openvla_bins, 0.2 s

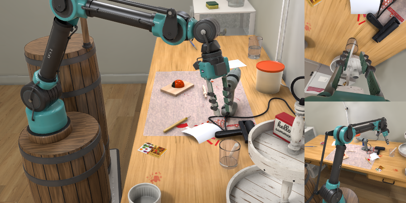R 228 21 1091, 23 94 24, 92 -29 27, 32. Camera 733, -5 -88 -47

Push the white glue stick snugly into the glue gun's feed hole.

136 146 100 130 146 137 69
